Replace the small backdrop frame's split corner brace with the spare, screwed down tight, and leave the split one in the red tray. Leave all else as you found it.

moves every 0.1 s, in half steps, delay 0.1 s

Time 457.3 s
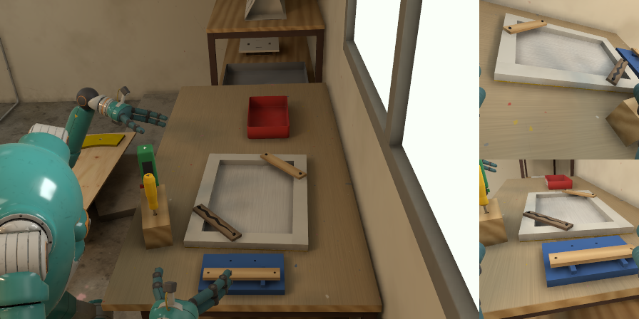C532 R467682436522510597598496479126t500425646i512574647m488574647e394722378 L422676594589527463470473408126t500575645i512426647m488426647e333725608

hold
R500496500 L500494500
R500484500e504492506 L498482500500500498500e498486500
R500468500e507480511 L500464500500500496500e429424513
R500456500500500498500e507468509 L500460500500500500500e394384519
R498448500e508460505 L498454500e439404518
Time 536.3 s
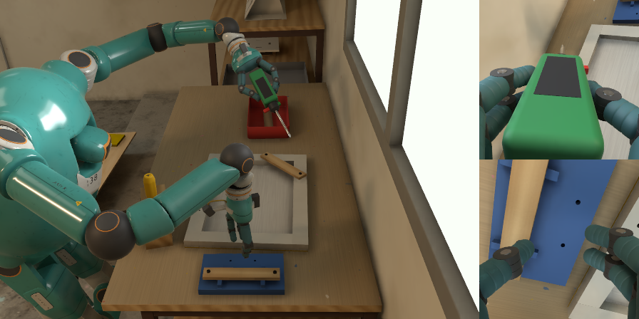C532 R489694471501600500482500598043t500469645i512530646m488529647e429647424 L509644572542557430410537476035t500526644i512474646m488474646e425626656

R464504465500536502500
R476502476500526502500
R487500489500514502500
R496498498500504500500
R500500500
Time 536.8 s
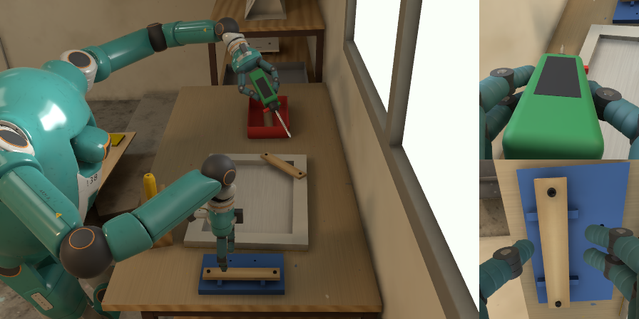C532 R482694464500600500507500600043t500469645i512530646m488529647e424647418 L509644572542557430410537476035t500526644i512474646m488474646e425626656

hold
R504504498
R522516496
R541530491
R543534489500502500500
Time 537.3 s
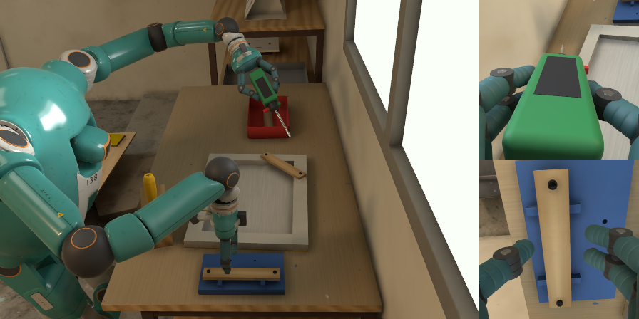C532 R487698463500600500506500600043t500469645i512530646m488529647e426649420 L509644572542557430410537476035t500526644i512474646m488474646e425626656

R537534491
R523530494
R508526499
R500516498
R500506500 Lt500467486
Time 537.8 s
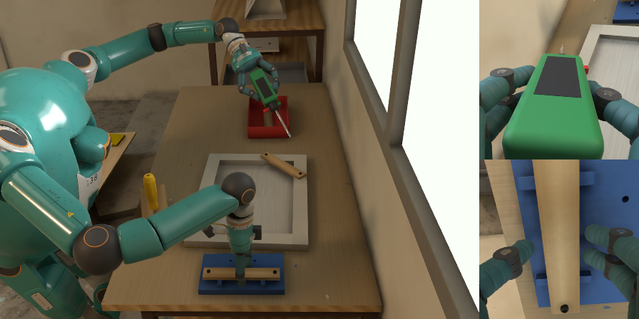C532 R492705462500600500507500600043t500469645i512530646m488529647e428651423 L509644572542557430410537476035t500526644i512474646m488474646e425626656

hold
Rt500504500i500497500m500496500
Rt500505500i500496500m500495500
Ri500496500m500495500
Rt500505500i500496500m500495500
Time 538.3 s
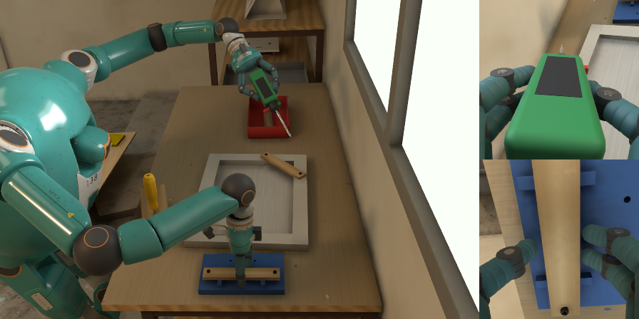C532 R492705462500600500507500600036t500473645i512527646m488526647e428651423 L509644572542557430410537476035t500527644i512474646m488474646e425626656

Rt500505500i500496500m500495500
Ri500496500m500495500
Rt500499500i500496501m500499500
Rt500501499i500501500m500498499
Rt500508498i500497499m500494498
Rt500515496i500493498m500490497
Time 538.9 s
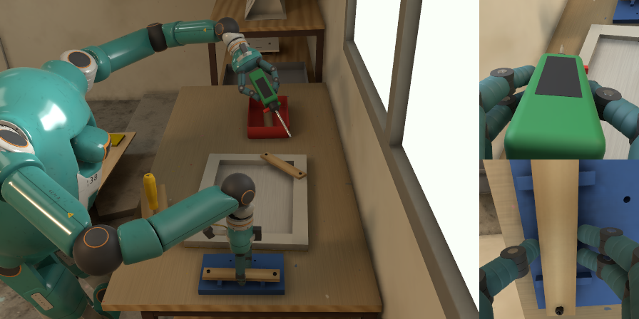C532 R492705462500600500507500600030t500475646i512523647m488522647e428651423 L509644572542557430410537476035t500527644i512474646m488474646e425626656

Rt500518494i500488496m500487496
Rt500516494
Ri500487496m500486495
hold
hold
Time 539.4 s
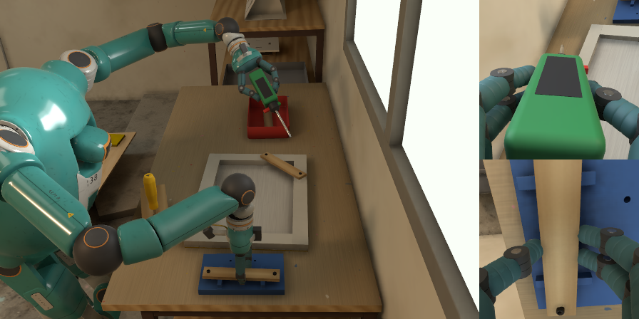C532 R492705462500600500507500600027t500478645i512523646m488522647e428651423 L509644572542557430410537476035t500527644i512474646m488474646e425626656

R500484500
R500466500
R500444500500498500500
R500438502500494500500
R499448514500480500500
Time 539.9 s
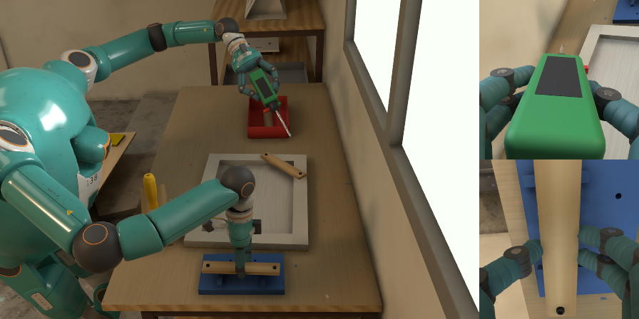C532 R492697462500600500506500600027t500478645i512523646m488522646e429647423 L509644572542557430410537476035t500527644i512474646m488474646e425626656

R496468528500464500500
R496486536500452500500
R495496538500448500500
R495500540500446500500
R495500540500446500500
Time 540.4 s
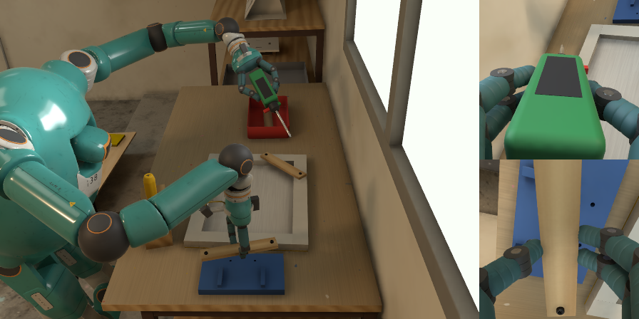C532 R492691469500600500473500596027t500478645i512523646m488522646e431645425 L510644572542557430410537476035t500527644i512474646m488474646e425626656

R495500540502446500500
R495500538502448498500
R495500540502446498500
R495500540500446500500
R495498540500446500500
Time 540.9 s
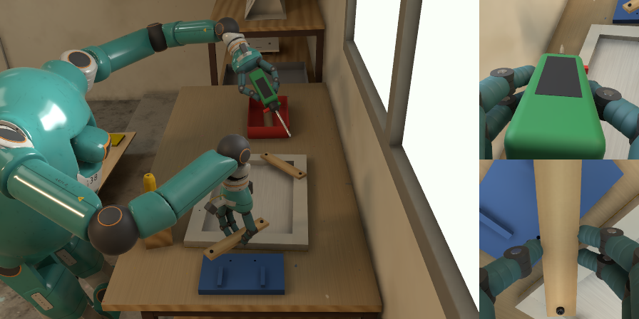C532 R490691481500600500426500568027t500478645i512523646m488522646e436644431 L509644572542557430410537476035t500527644i512474646m488474646e425626656

R495500538500448498500
R495500538502446498500
R495500540502446500500
R497498540500446500500
R495498538500446500500
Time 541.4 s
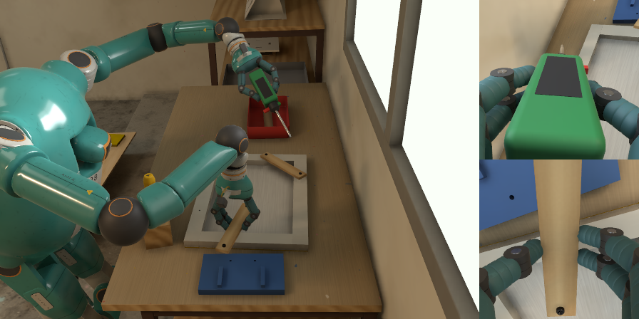C532 R489691490500600500404500529027t500478645i512523646m488522646e438644436 L509644572542557430410537476035t500527644i512474646m488474646e425626656

R495500538500446500500
R495500540502446498500
R495500540502448498500
R495500538500446500500
R495500538500446500500
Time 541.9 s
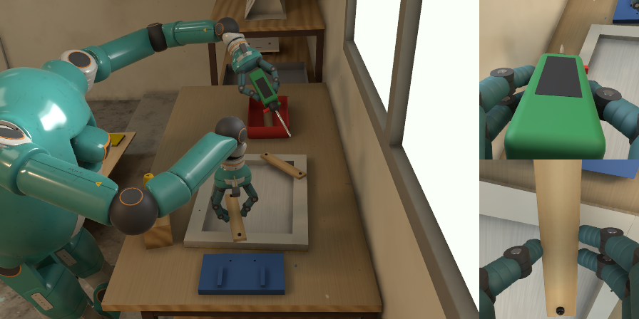C532 R488691502500600500403500474027t500478645i512523646m488522646e442643444 L509644572542557430410537476035t500527644i512474646m488474646e425626656

R495500538502448498500
R496510534502456498500
R496520526500466500500
R497532514500480500500
R500536504
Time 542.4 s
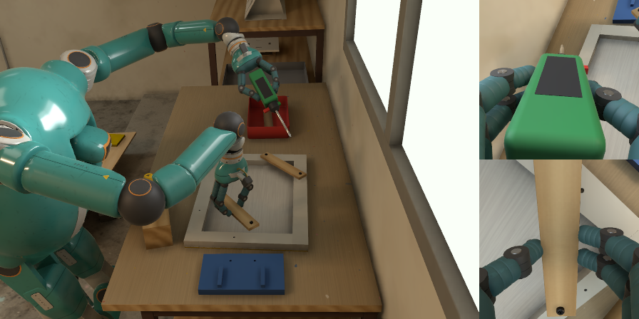C532 R487694510500600500421500438027t500478645i512523646m488522646e444644449 L509644572542557430410537476035t500527644i512474646m488474646e425626656

R500526500
hold
hold
hold
R477506506500498500500
